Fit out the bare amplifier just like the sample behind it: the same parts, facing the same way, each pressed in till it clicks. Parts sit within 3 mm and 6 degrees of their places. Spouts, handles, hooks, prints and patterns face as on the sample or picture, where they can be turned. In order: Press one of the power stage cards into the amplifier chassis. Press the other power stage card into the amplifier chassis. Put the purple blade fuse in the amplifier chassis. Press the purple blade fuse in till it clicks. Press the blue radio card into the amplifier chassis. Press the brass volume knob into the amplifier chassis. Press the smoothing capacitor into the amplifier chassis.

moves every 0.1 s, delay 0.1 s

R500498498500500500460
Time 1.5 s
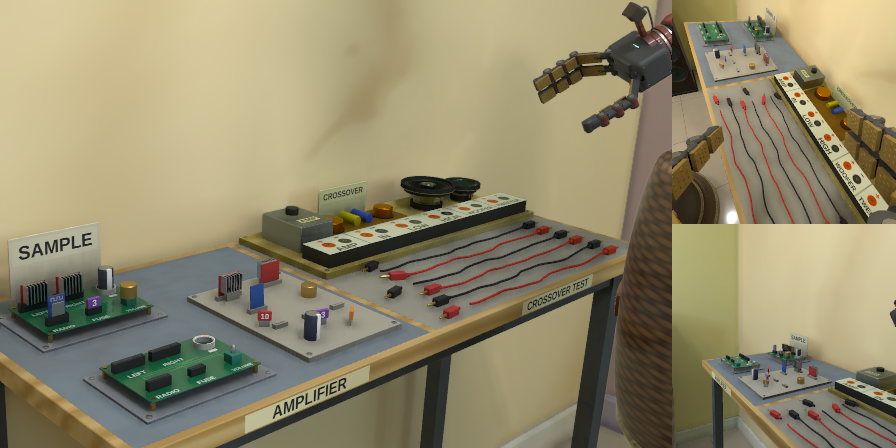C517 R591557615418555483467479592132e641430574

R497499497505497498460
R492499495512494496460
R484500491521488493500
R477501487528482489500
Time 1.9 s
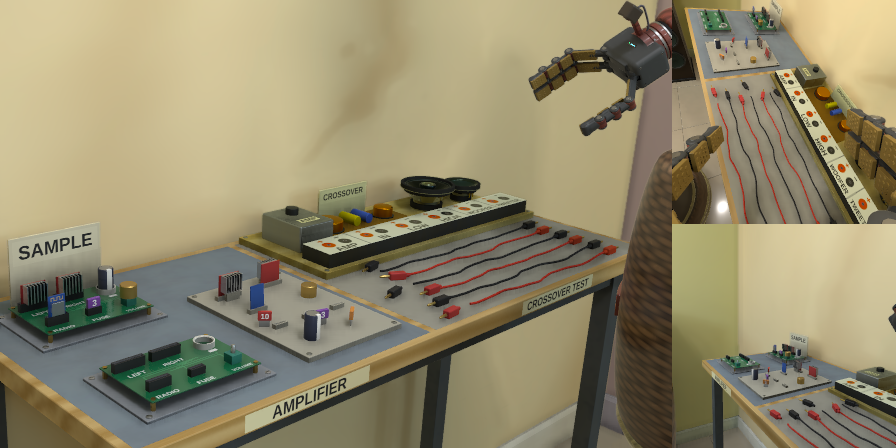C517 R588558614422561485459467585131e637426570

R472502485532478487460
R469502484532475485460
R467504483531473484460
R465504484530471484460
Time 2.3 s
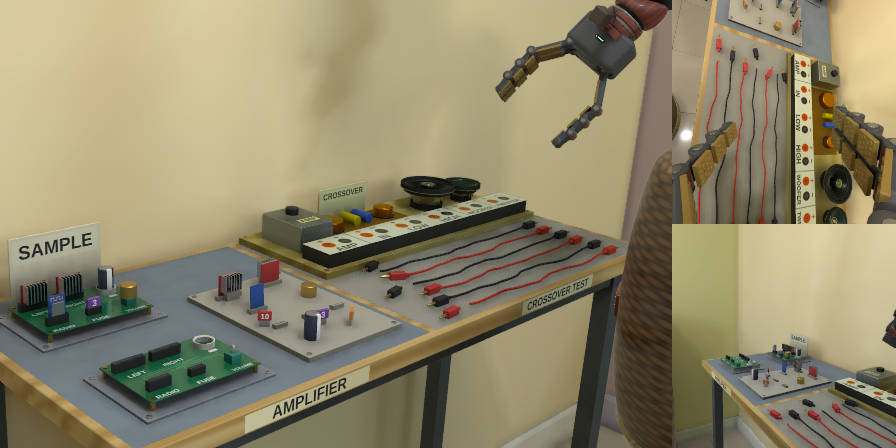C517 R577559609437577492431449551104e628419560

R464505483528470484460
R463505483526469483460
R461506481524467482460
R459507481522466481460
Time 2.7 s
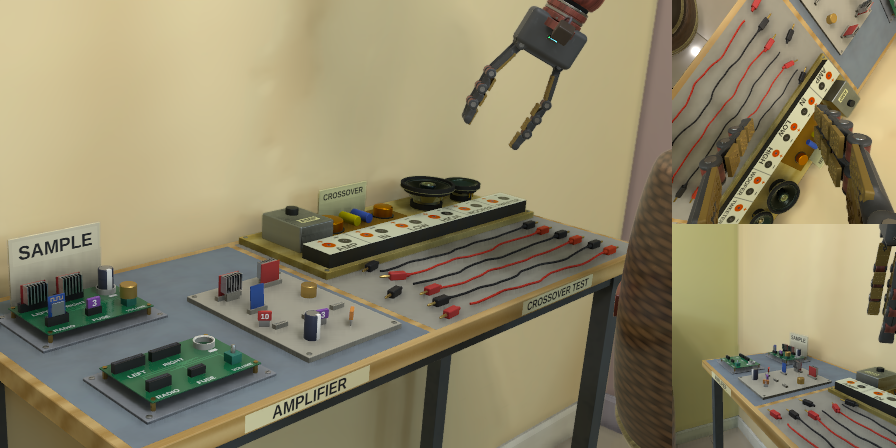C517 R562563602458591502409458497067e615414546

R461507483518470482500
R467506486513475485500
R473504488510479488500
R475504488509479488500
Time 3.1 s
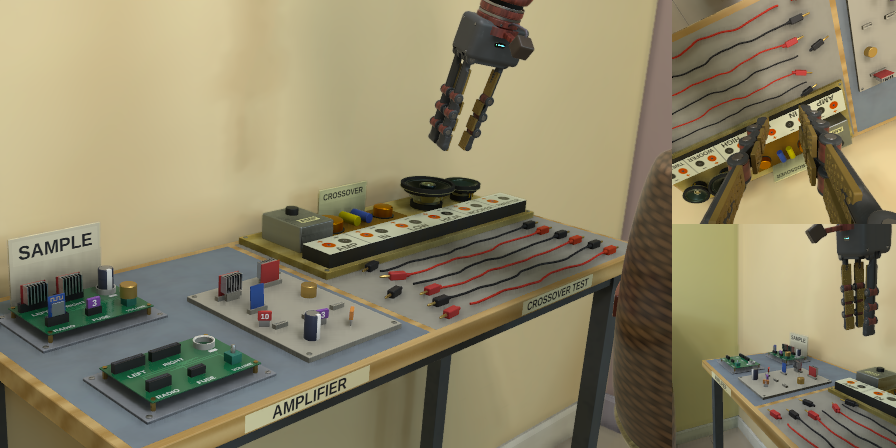C517 R546566595480597513414488450032e597412542

R474505487509478487500
R471506487508478486500
R469507487508477485500
R464508485508473482500
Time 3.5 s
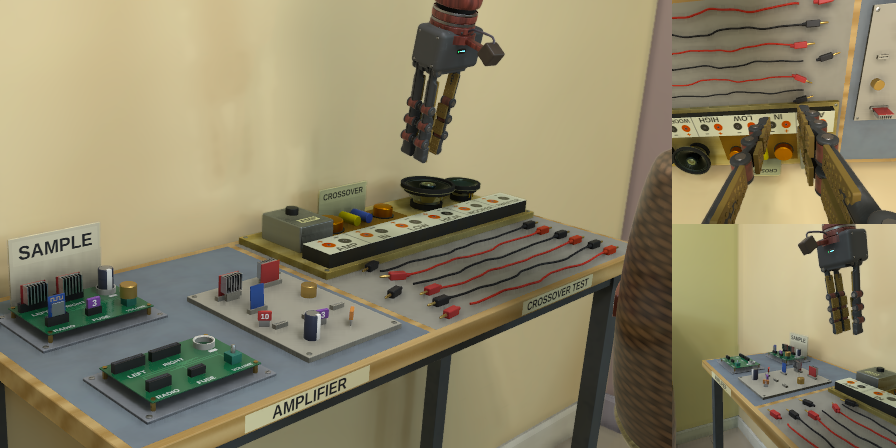C517 R536569591492598519430508429032e588414539

R458510483508469478500
R453512482506468476500
R452513482504468475500
R453514482503469475500
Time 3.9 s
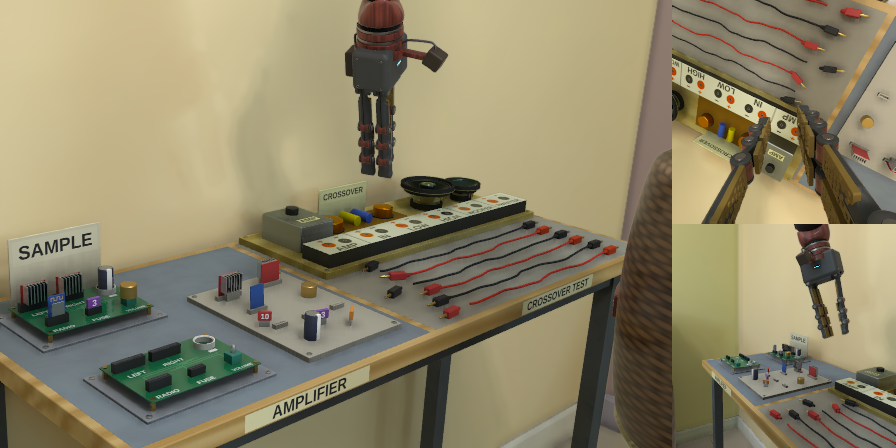C517 R518573584512595529472532409032e569423534

R455515482501470475500
R456516482500471474500
R456518483498471473500
R456521484496472473500
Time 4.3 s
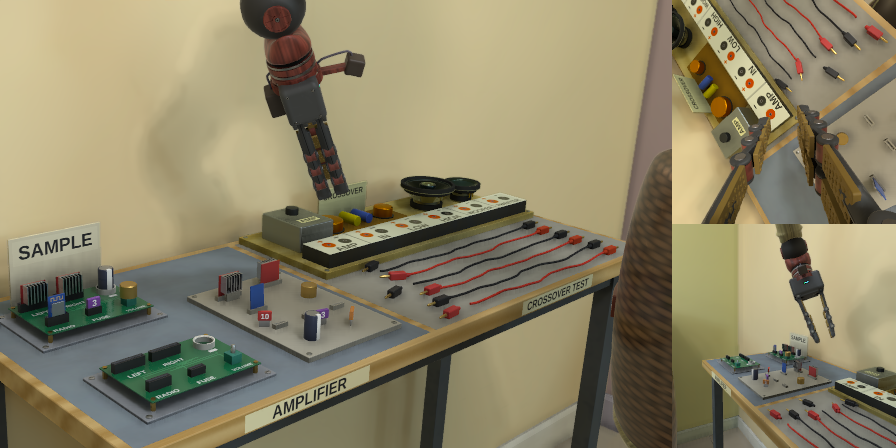C517 R499580576532586540524534409032e548440528

R459524485495474472500
R464527487495476473500
R472529490494479476500
R484526495495486484500
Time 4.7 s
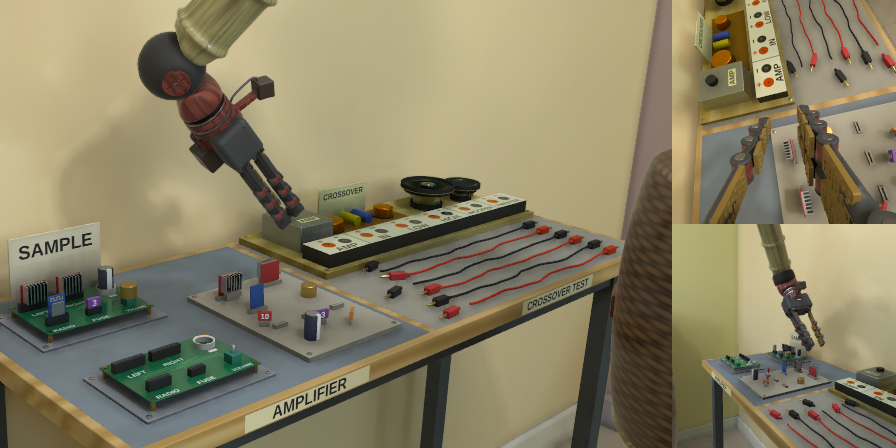C517 R482590570548573549563510423032e529467521

R494521499497492491500
R501511501
hold
hold
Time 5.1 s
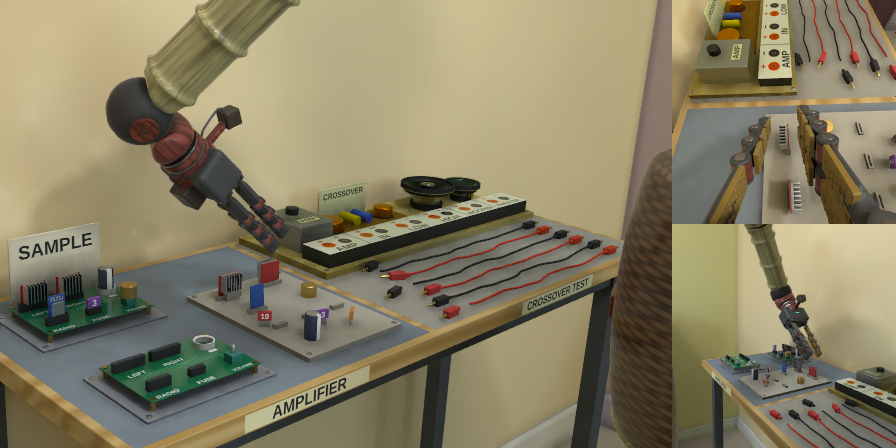C517 R479598569552568551571499430032e524483519

hold
hold
hold
hold
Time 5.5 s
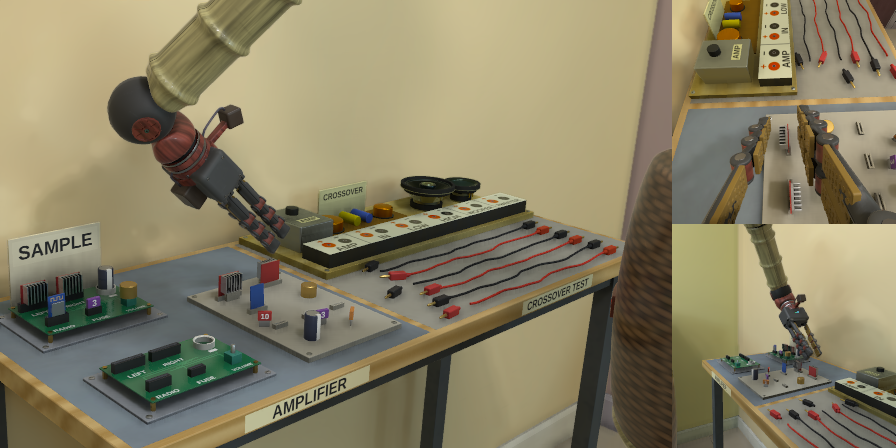C517 R479598569551569551571499430032e524483519

R503497502
hold
R502497501
hold
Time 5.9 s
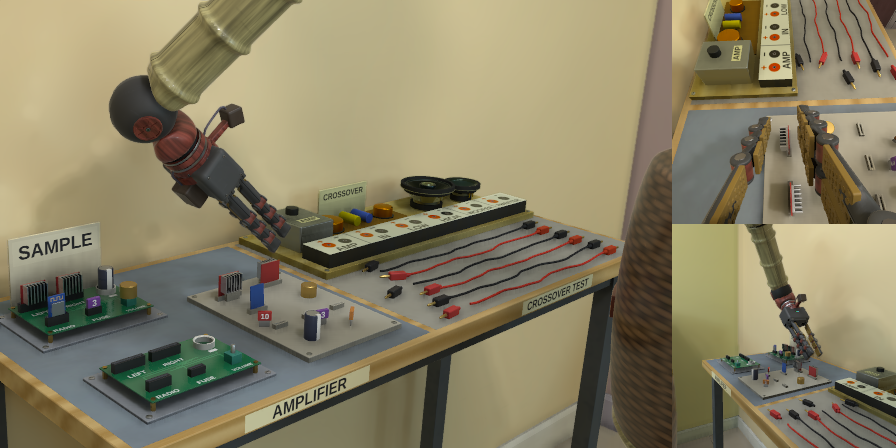C517 R479598569551569551571499430032e524482519

hold
R503507502
R504515503
R505520503
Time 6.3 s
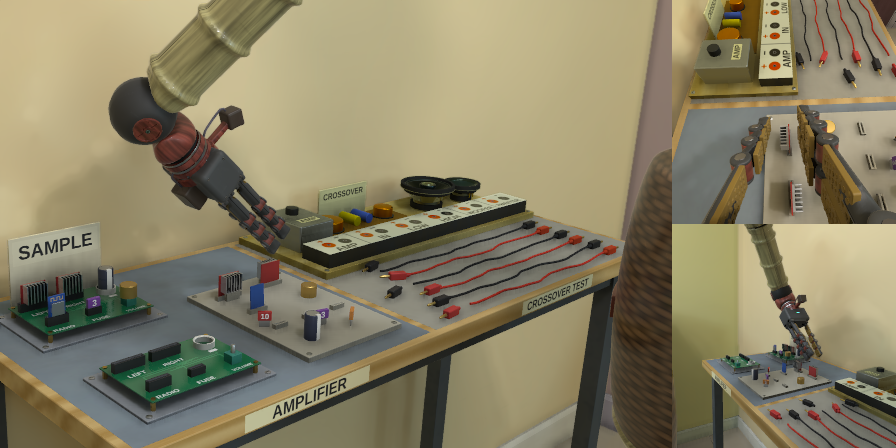C517 R480601569552569551571499430032e523485519

R502516503
R502512501
R502509500
R502505500
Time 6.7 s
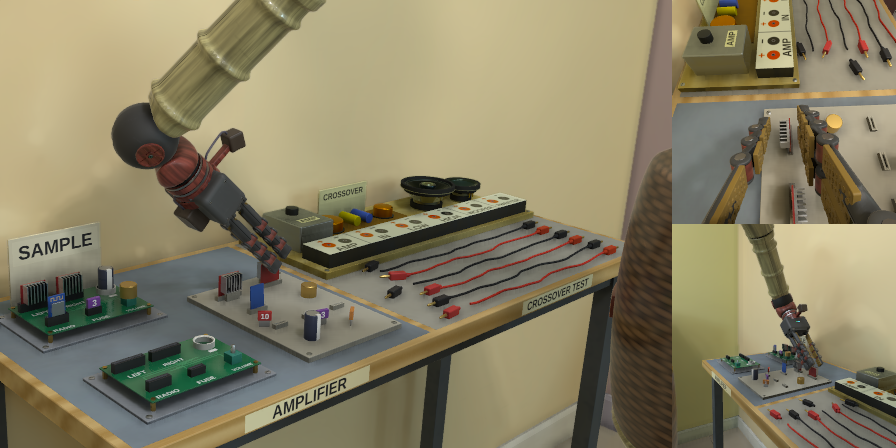C517 R480607570552569551571499430032e523490520

R502503501
hold
hold
R501498500500500500468
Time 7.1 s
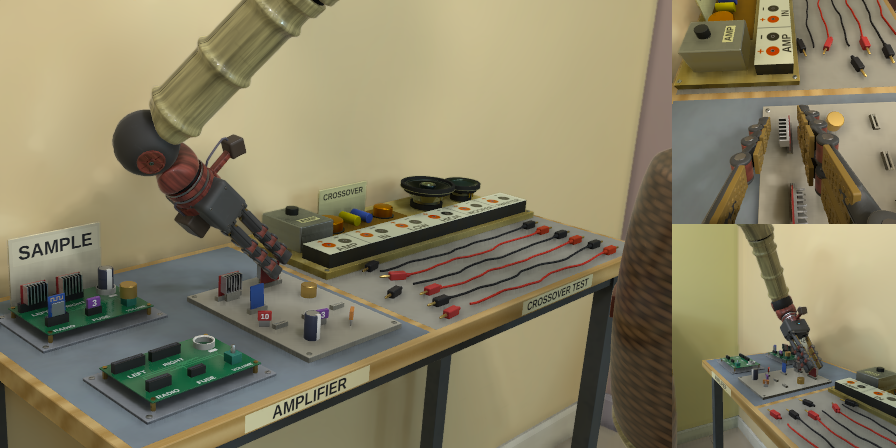C517 R480608570551569551571499430032e523491520

hold
hold
hold
hold
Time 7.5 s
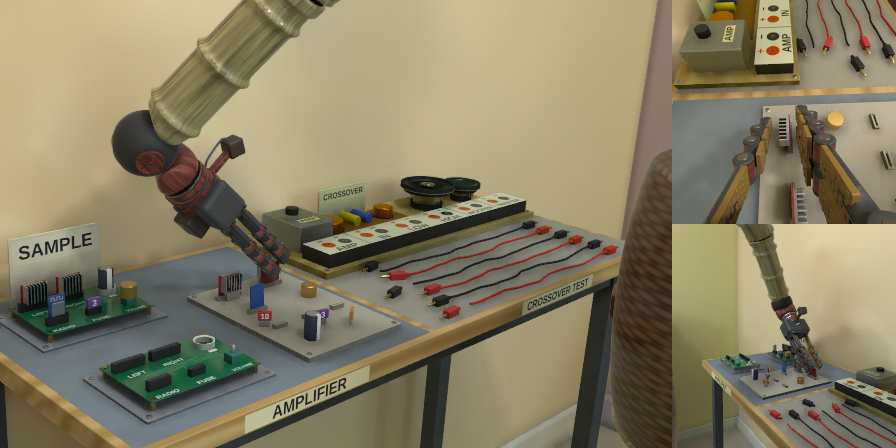C517 R480608570552569551571499430021e523491520

hold
hold
hold
hold
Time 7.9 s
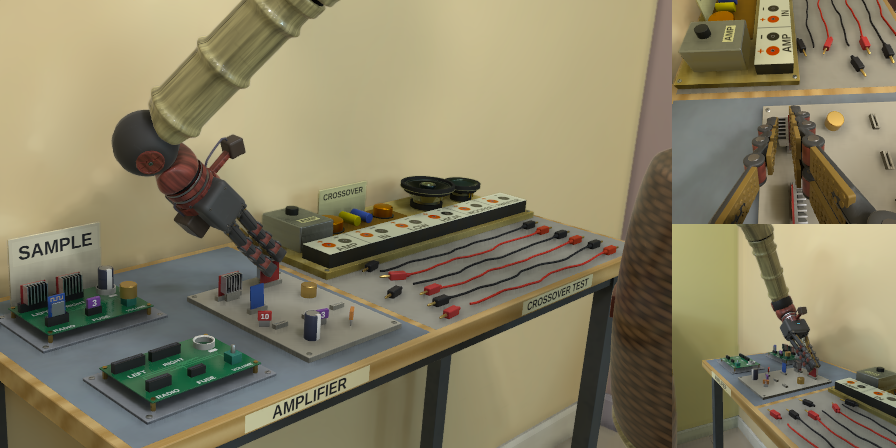C517 R480608570552569551571499430012e523491520

hold
hold
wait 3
R502498500
hold
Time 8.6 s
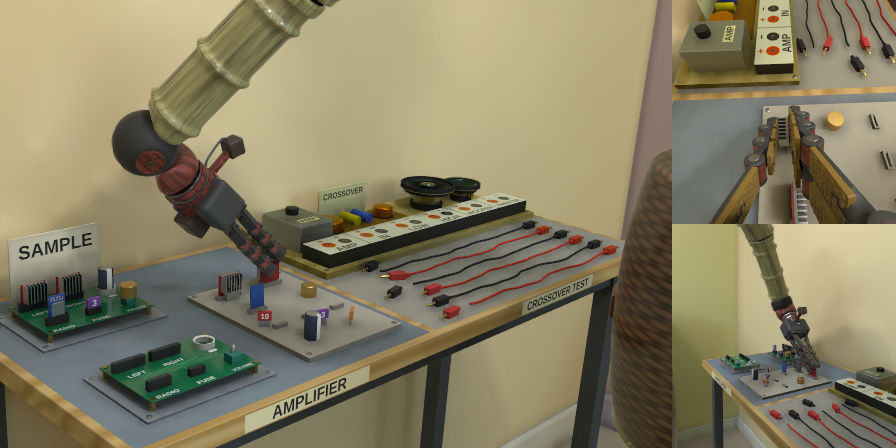C517 R480608570552569551571499430012e523491520

hold
R502487499500501502500
R501476496501503505500
R498468485502512515500
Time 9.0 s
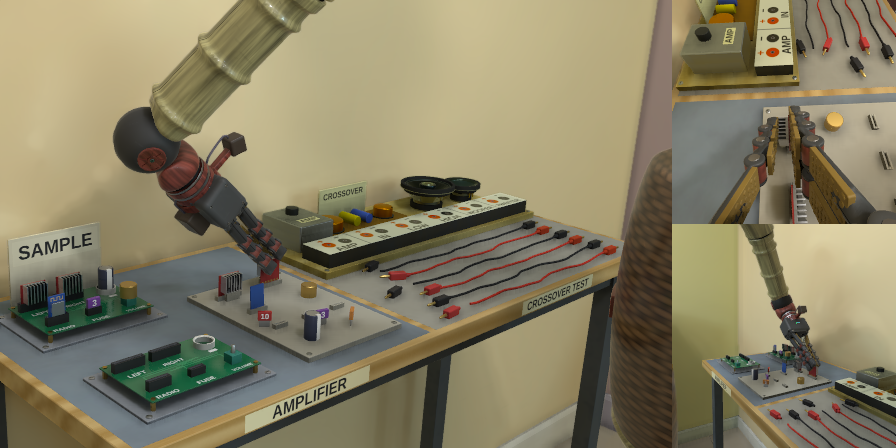C517 R480606570551569551571501429012e523490520

R497469474503521525500
R494474468503529531500
R493481465501533532500
R491488465499535530500
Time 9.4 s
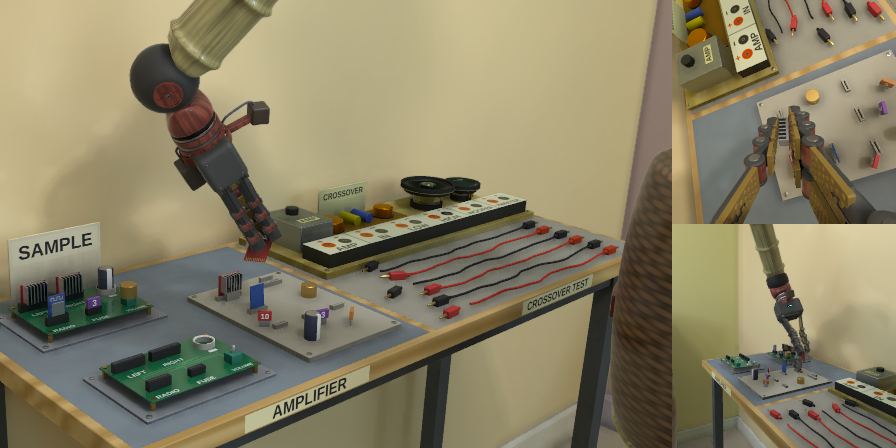C517 R478595559538583541542524413012e528469517

R490491464497536529500
R489494464495538527500
R489494463493539526500
R488495464490540523500
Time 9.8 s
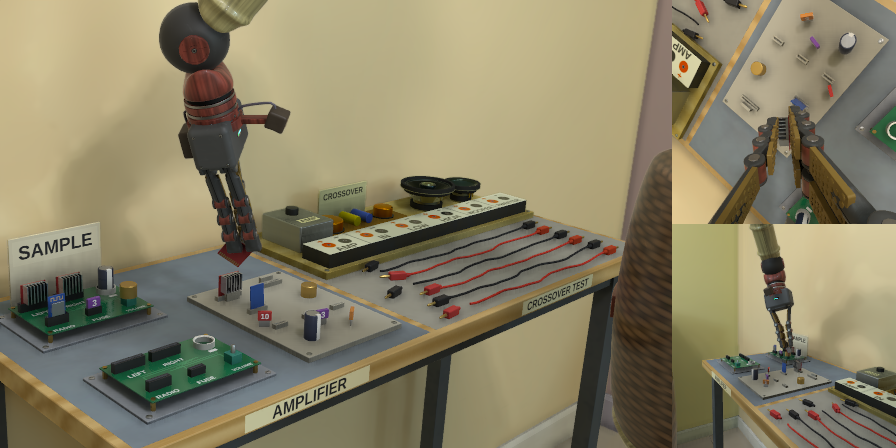C517 R474592544518596523484526405012e535454516

R486495464488540521500
R485497465485541518500
R485497465484541517500
R485498465481541514500
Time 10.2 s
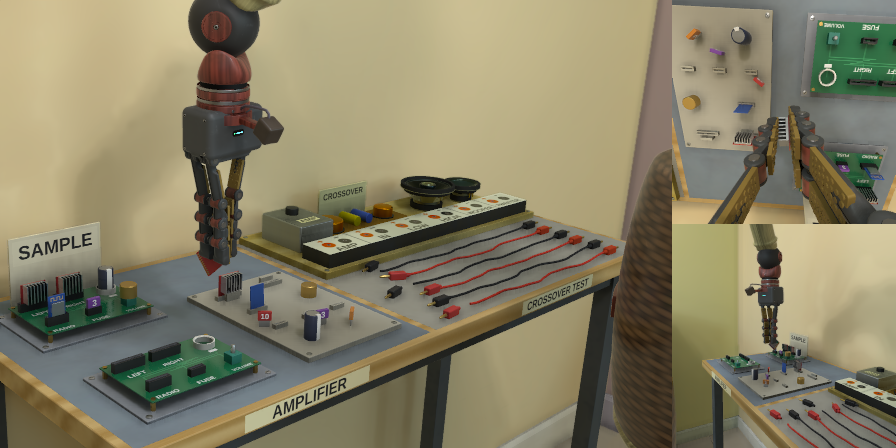C517 R468591529498600502431500427012e541446515

R484498466480541512500
R484499467477540509500
R483499468475540508500
R484500469473539505500
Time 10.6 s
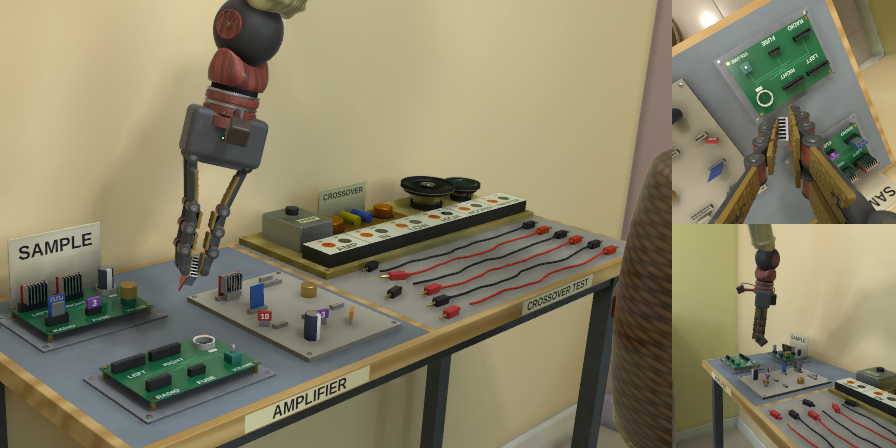C517 R461591515478596481406475479012e543444516

R484501470472537503500
R483503470470536501500
R484506471468534500500
R485511473468531498500
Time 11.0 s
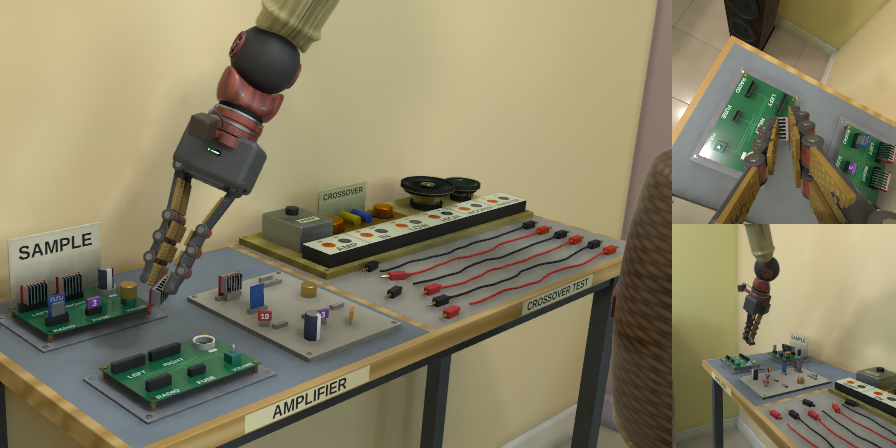C517 R455592502462584461411477538012e543449517

R487515477470527497500
R491518484479518497500
R496518492488510499500
R499511498
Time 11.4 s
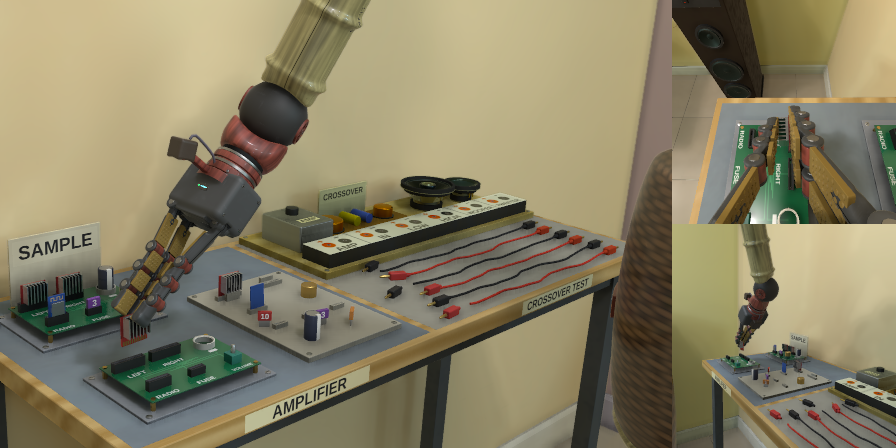C517 R449599494451570448427500569012e540461518

hold
hold
hold
hold
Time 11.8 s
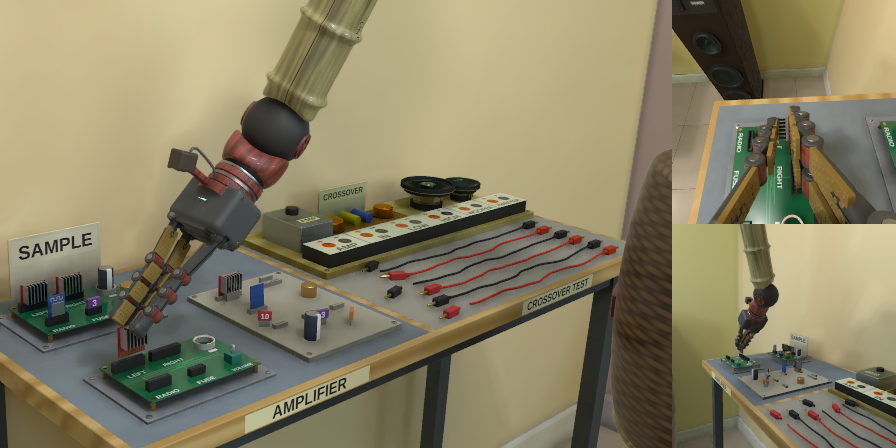C517 R449601494450569448429501570012e539464519

R501499500
R500500500
R500500500
R499500501500500501500
R500500501
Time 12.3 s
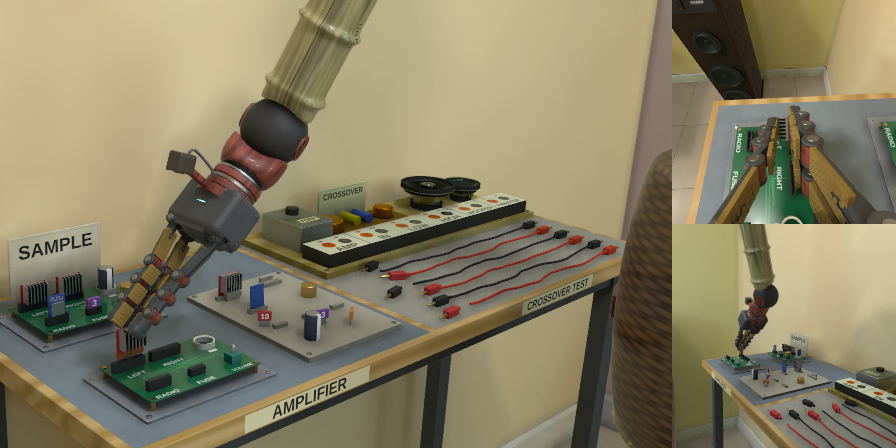C517 R449602494450569448429501570012e538465519

R501502501
R502502500
R501502500
R502502500
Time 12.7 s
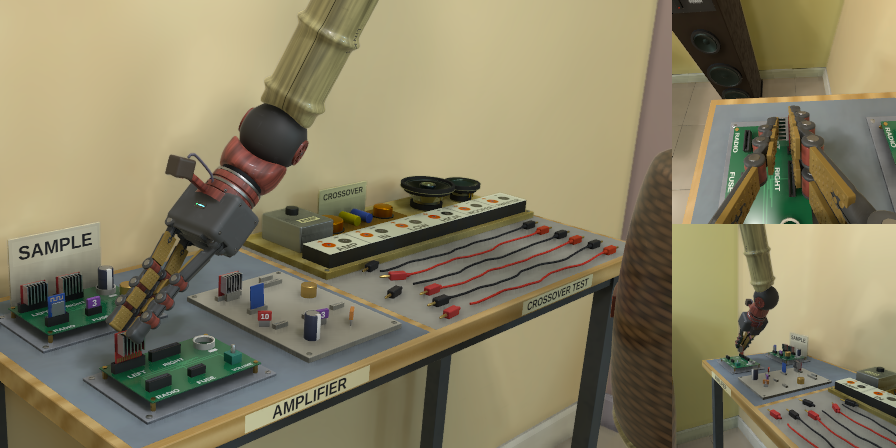C517 R448603494449568448429500570012e538466519

R502503500
R502503500
R502502500
R502502500
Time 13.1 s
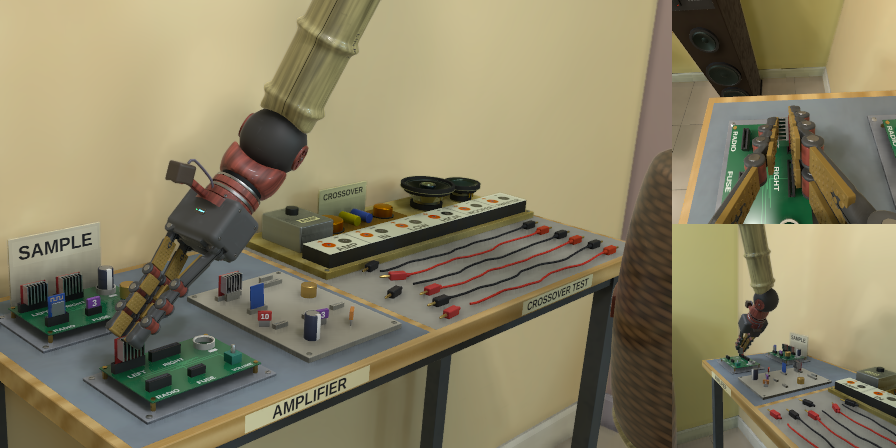C517 R448605494449569448429500570012e538468519

R502503499
R503504499
R503506499
R504509499
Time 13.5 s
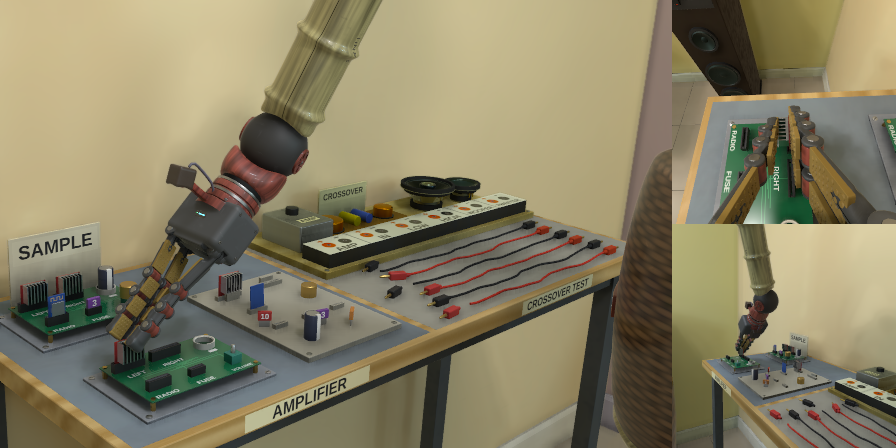C517 R448606494449568448429500570012e537469519

R504510498
R504512498
R505514497
R505517497
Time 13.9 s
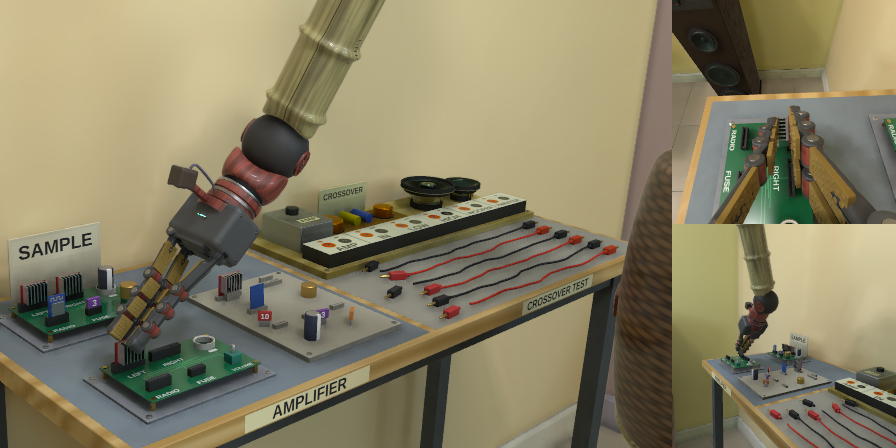C517 R449606494448568448429499570012e537470519

R500499500500500500500
R501499500500500499500
hold
hold
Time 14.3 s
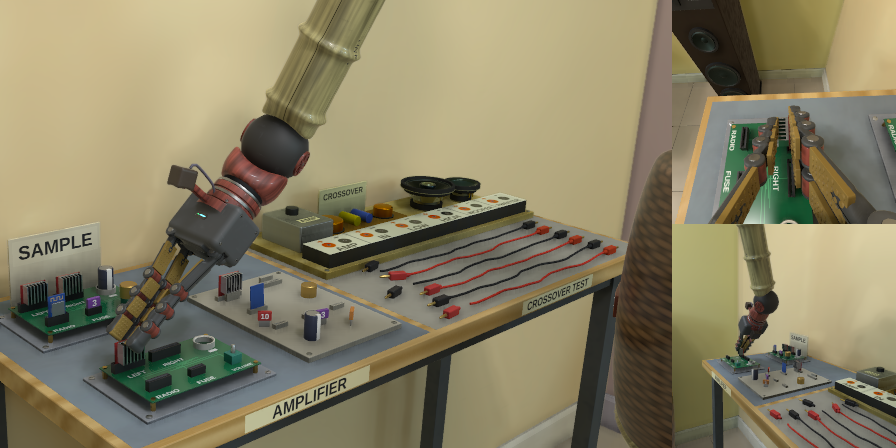C517 R448606494449568448428500570012e537469519

hold
hold
R502498500
hold
hold
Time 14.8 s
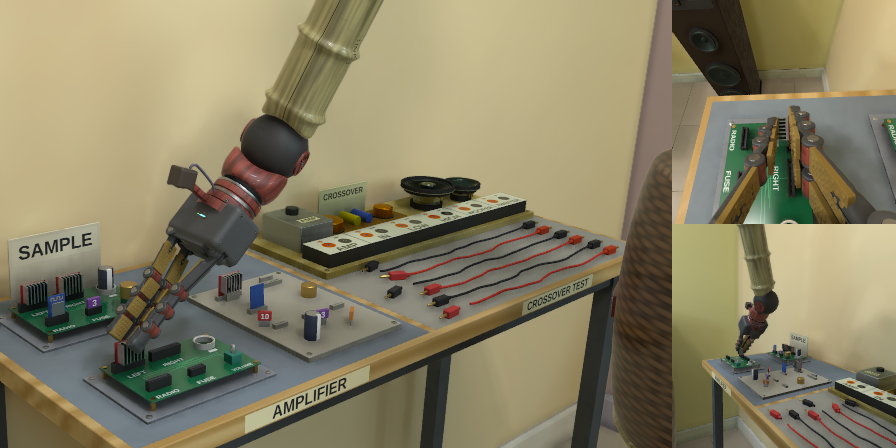C517 R448606494448568448429499570012e537469519

hold
R502498500500500500514
hold
hold
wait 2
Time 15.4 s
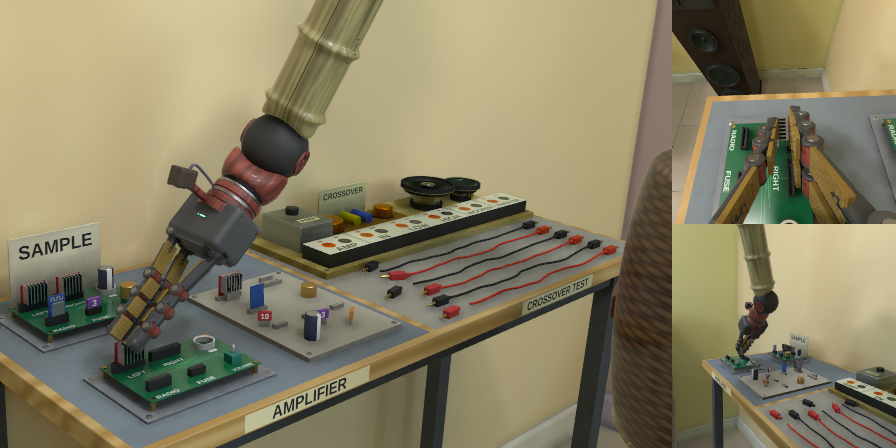C517 R449606494448568448429499570013e538469519

R501498501
hold
R501492501
R502483501500500499500
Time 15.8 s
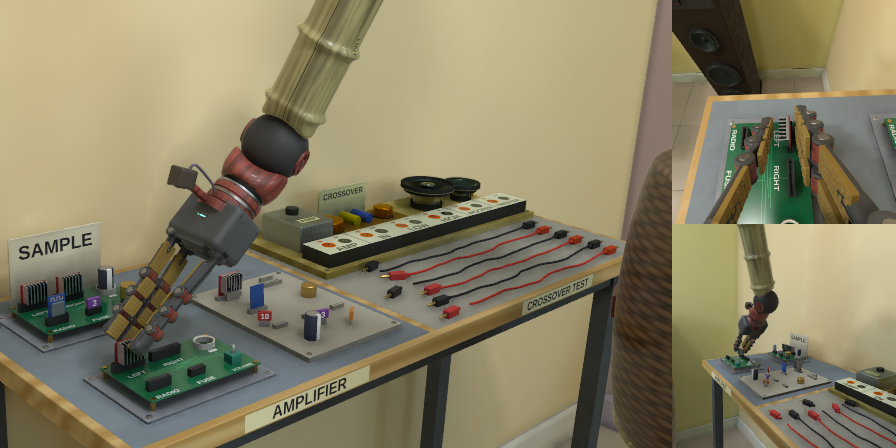C517 R449606494449568448429500570026e538468519

R506478513
R512479530500500500505
R518485545
R519489551
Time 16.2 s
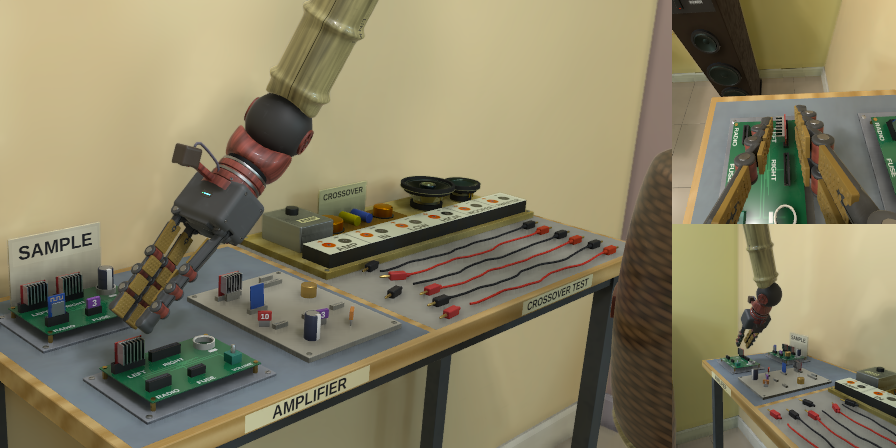C517 R450600499449569448429500570026e540463522

R520494551
R520496551
R521497550
R520497551
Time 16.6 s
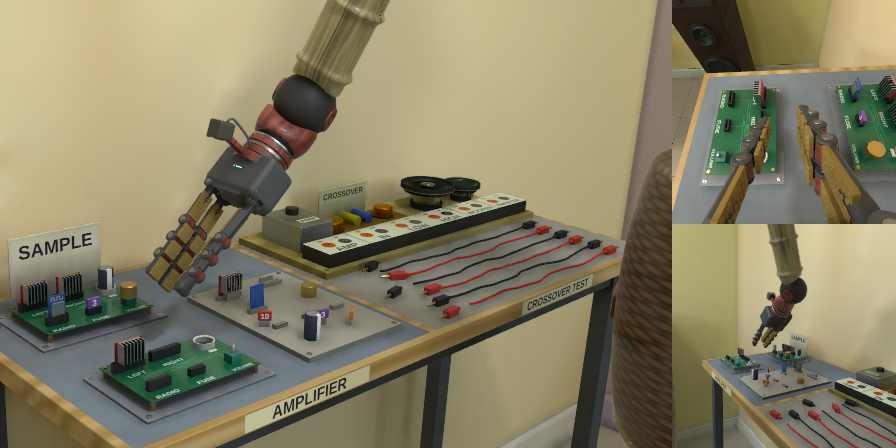C517 R459597522449568448429500570031e546460538

R520499551500501500500
R520500552
R520502549
R517503546501500500500
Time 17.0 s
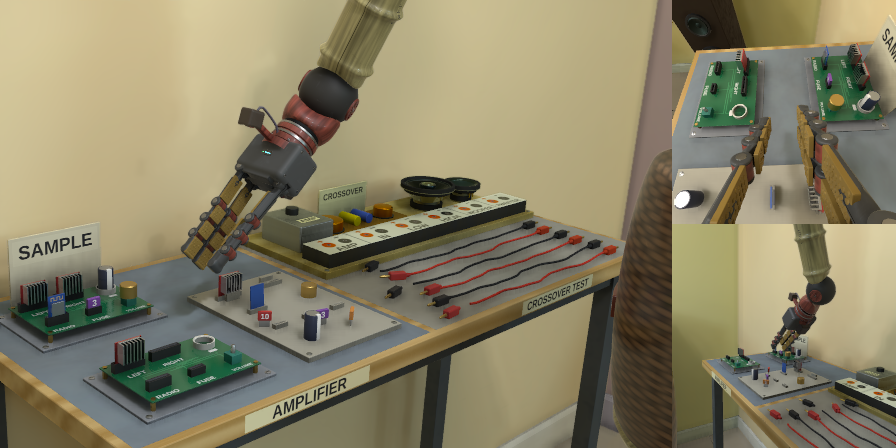C517 R465597541448568448429500571031e550461548

R513506535
R508509522
R505508508
R502504501
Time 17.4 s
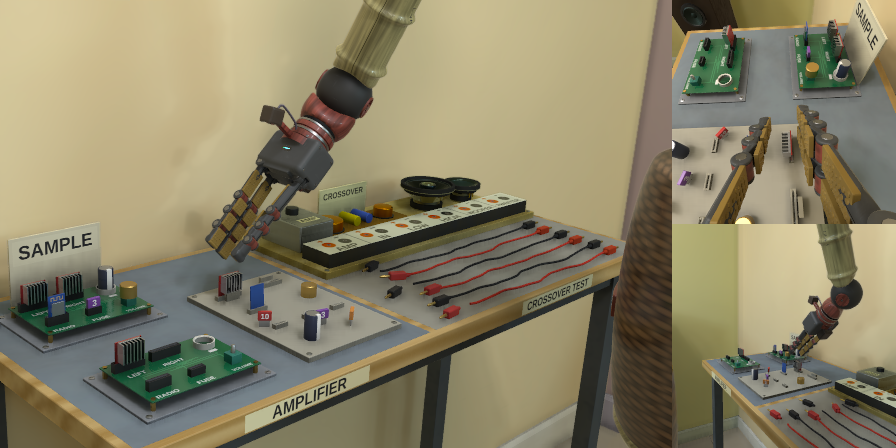C517 R471600556448568448429500570031e553466557

hold
hold
hold
hold
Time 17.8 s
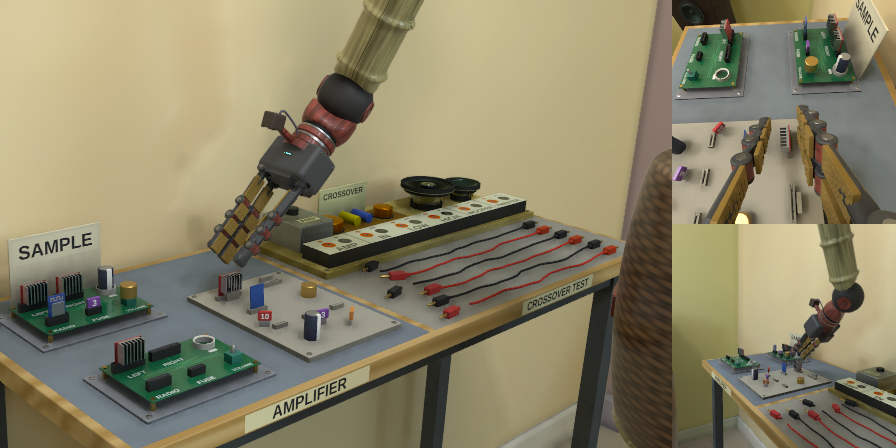C517 R471601556448569449429499571031e553466557

hold
hold
R500499498
hold
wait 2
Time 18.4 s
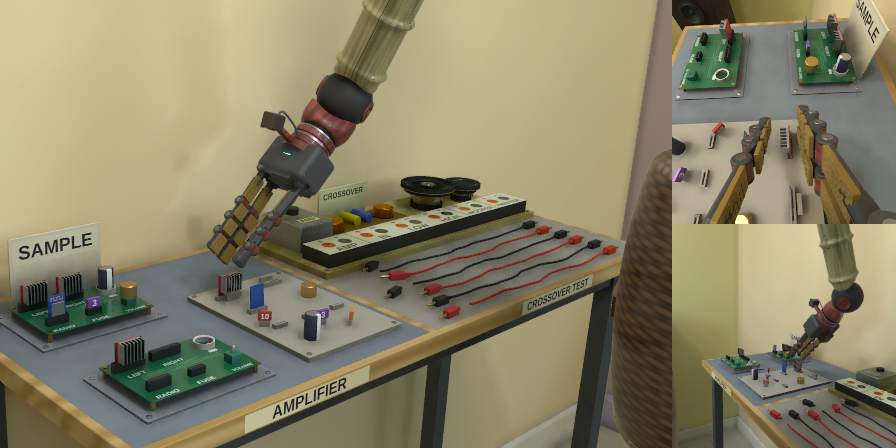C517 R470601556448569449429499571031e553466557

R501505500
R502512501
R502516500
R501512500
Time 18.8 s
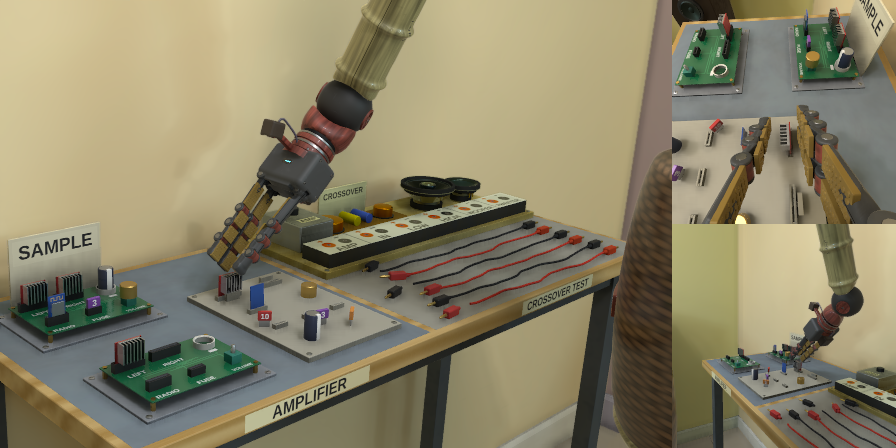C517 R471605556449569449429500571031e552468558

R501507500
R502504499
hold
hold
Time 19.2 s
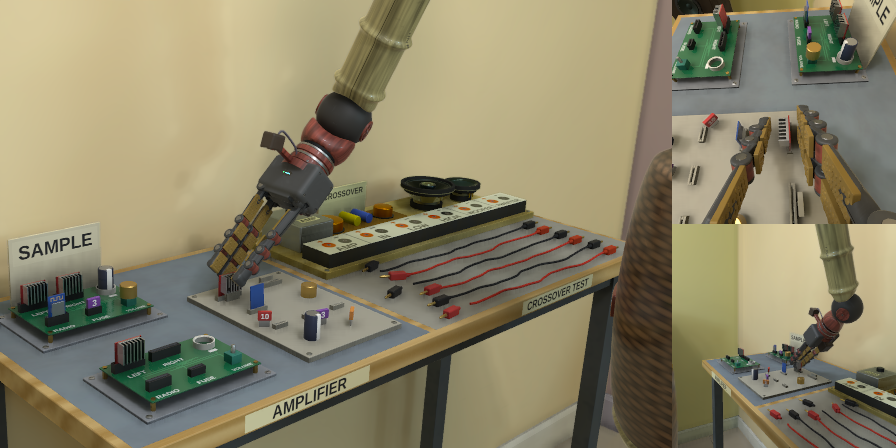C517 R471608556448569449429500571031e551472558

hold
R500498500500500500469
hold
hold
hold
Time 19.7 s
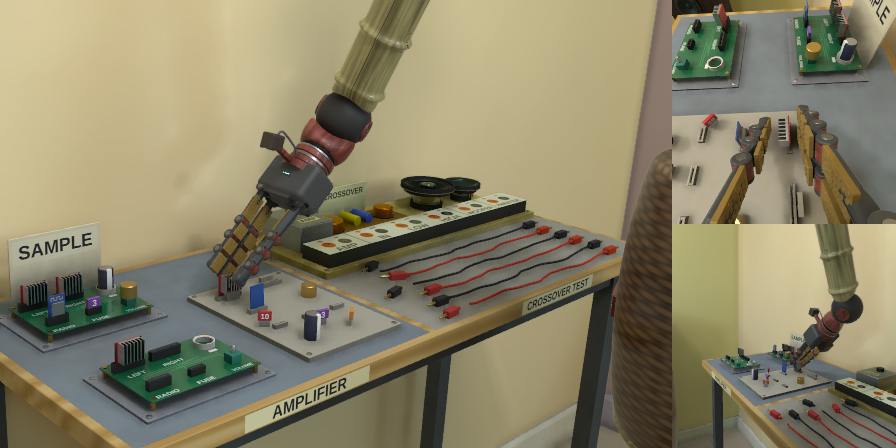C517 R470608556448569449429500571031e551472558

hold
hold
hold
hold
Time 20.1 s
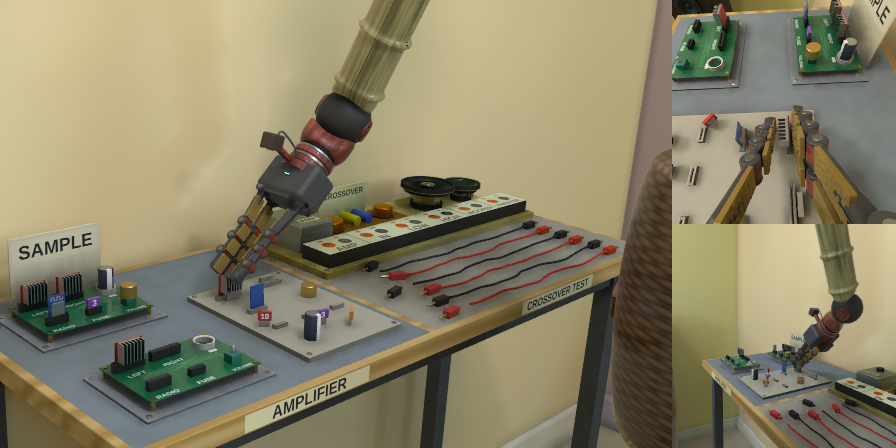C517 R470608556448569449429500571013e551472558

hold
hold
hold
hold
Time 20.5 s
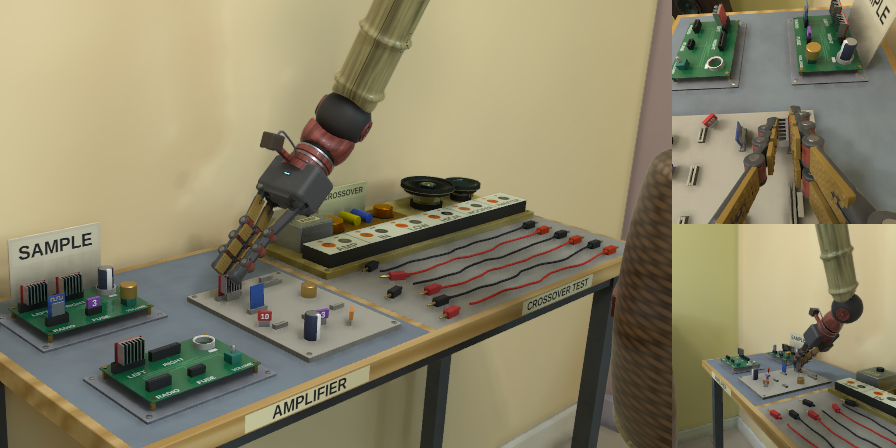C517 R470608556448569449429500571012e551472558

hold
hold
R501488498
R500477494
R496469480
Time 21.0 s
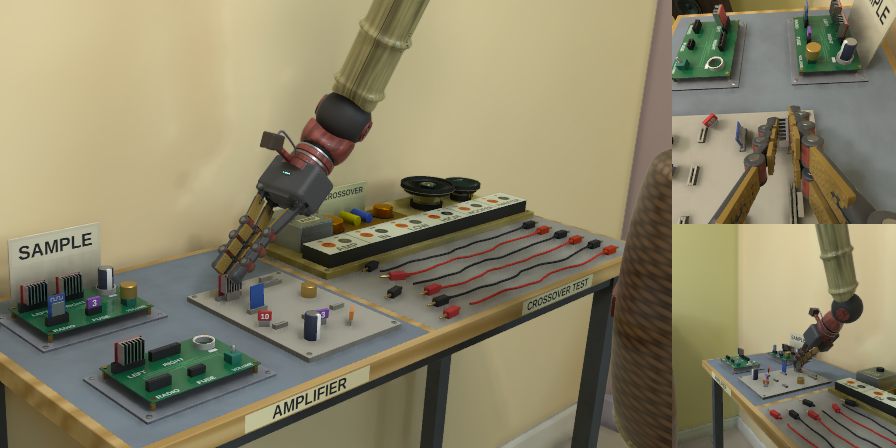C517 R470606556448568449429499571012e552468557

R493470465
R489476452
R487483446
R486490443
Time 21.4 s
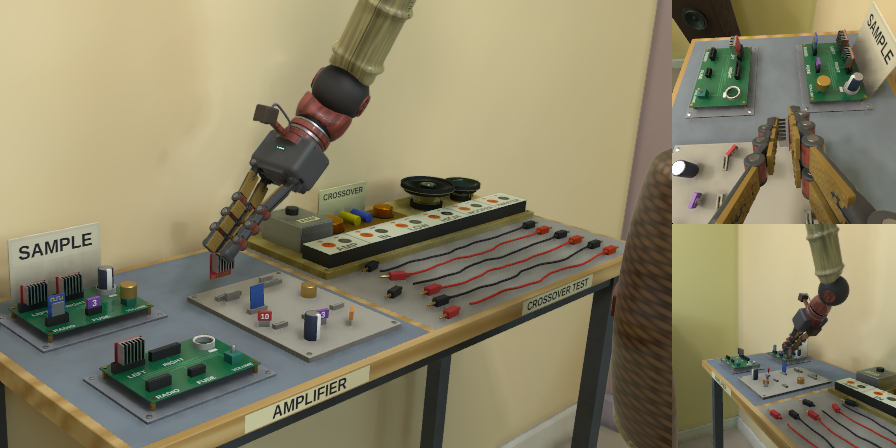C517 R467596542448569449429499571012e551459546

R486493444499499500500
R487497445
R488501446
R489505449
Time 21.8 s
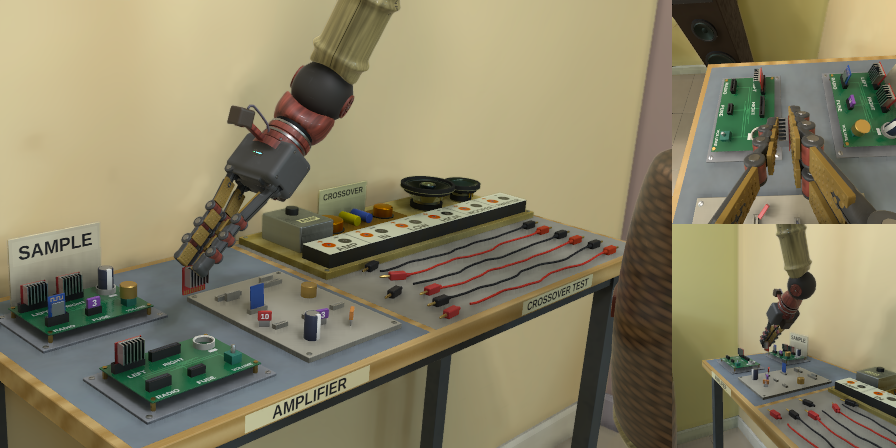C517 R461594519449569448429500570012e547457532

R490509455
R494514470
R498516486
R501510497499500500500
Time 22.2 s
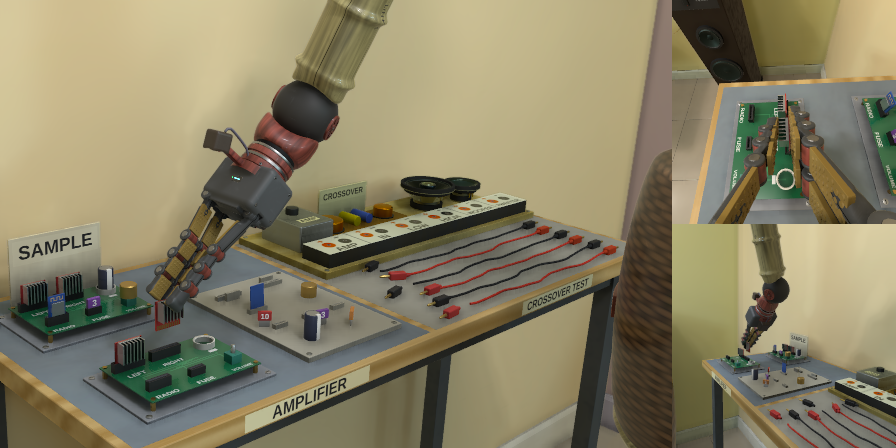C517 R458598503449569448429500570012e543460525

hold
hold
hold
hold
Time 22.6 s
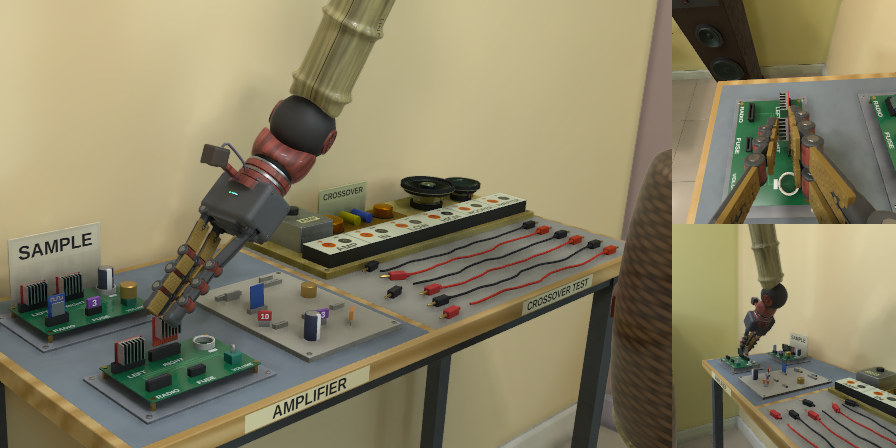C517 R457601502449569448429501570012e542462525

hold
hold
R501498502
hold
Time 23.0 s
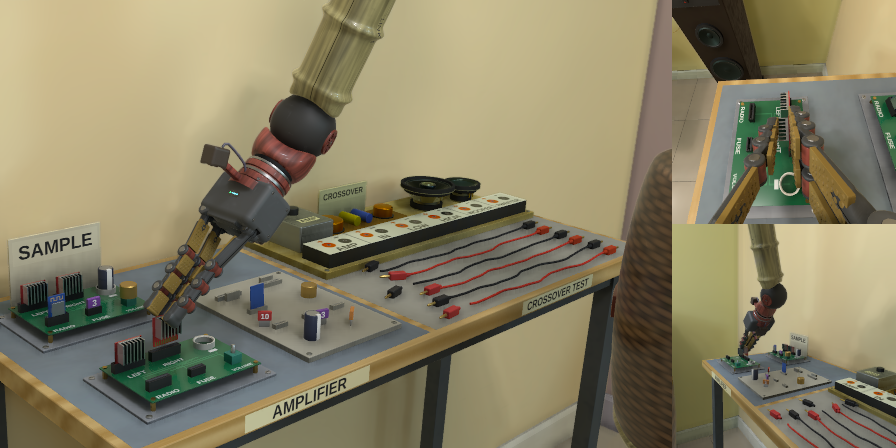C517 R457601502449569448429501570012e542462524

hold
hold
R502499500
R502500500501501501500
R502501501
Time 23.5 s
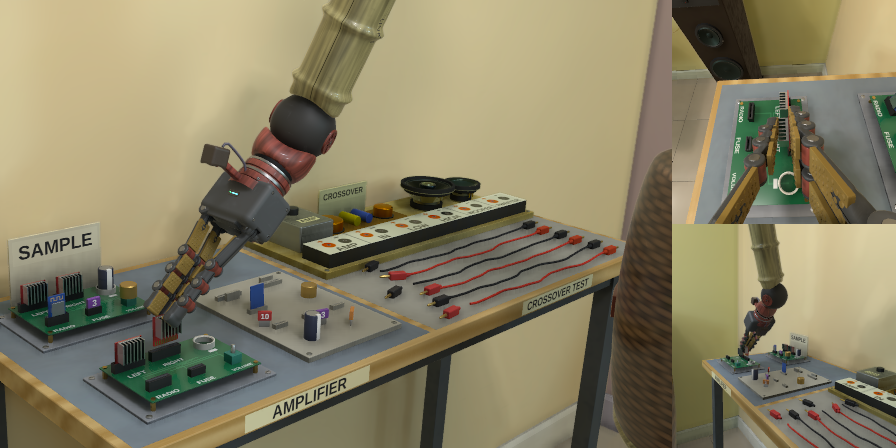C517 R457602503449569448429501570012e542463525

R502501501
R501502501
R501503500
R501502500
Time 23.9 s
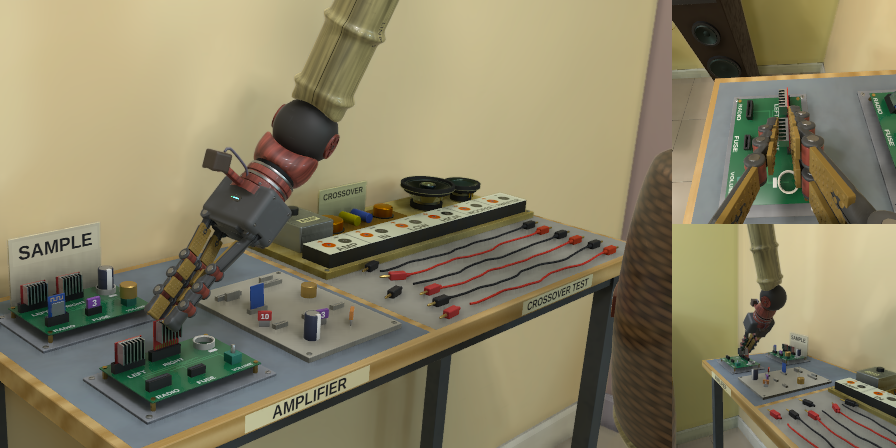C517 R457603503449569449429500571012e542464524

R502502500
R502503501
R502503501
R502503500
